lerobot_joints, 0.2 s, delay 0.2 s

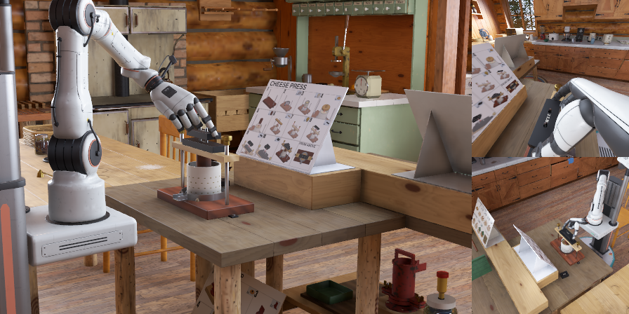R joints -37 -3 120 -77 90 135, 533 99 242, 56 -4 -83, -7 -100 0, 86, tips 20 -6 177, 21 138 178, 9 64 89, -15 61 80, -31 59 73. Torso joints 453. Base. Camera -691 -1715 567, 59 79 -18, 80 -60 0
{"j1.pos": -37.0, "j2.pos": -3.3, "j3.pos": 120.2, "j4.pos": -77.2, "j5.pos": 90.2, "j6.pos": 134.8, "grip.pos": 63, "thumb_x.pos": 20.0, "thumb_y.pos": -6.1, "thumb_z.pos": 176.8, "index_x.pos": 20.8, "index_y.pos": 138.1, "index_z.pos": 178.0, "middle_x.pos": 9.1, "middle_y.pos": 64.2, "middle_z.pos": 89.2, "ring_x.pos": -14.6, "ring_y.pos": 60.9, "ring_z.pos": 79.6, "little_x.pos": -31.3, "little_y.pos": 59.3, "little_z.pos": 72.6, "t1.pos": 452.6, "forward.pos": 0.0, "left.pos": 0.0, "turn_left.pos": 0.0}

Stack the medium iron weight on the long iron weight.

{"j1.pos": -37.1, "j2.pos": -3.0, "j3.pos": 121.1, "j4.pos": -77.1, "j5.pos": 89.2, "j6.pos": 136.3, "grip.pos": 52, "thumb_x.pos": 23.2, "thumb_y.pos": 28.8, "thumb_z.pos": 178.9, "index_x.pos": 22.9, "index_y.pos": 102.5, "index_z.pos": 180.6, "middle_x.pos": 9.1, "middle_y.pos": 64.2, "middle_z.pos": 89.1, "ring_x.pos": -15.0, "ring_y.pos": 61.4, "ring_z.pos": 79.2, "little_x.pos": -30.7, "little_y.pos": 59.2, "little_z.pos": 72.6, "t1.pos": 452.9, "forward.pos": 0.0, "left.pos": 0.1, "turn_left.pos": 0.0}
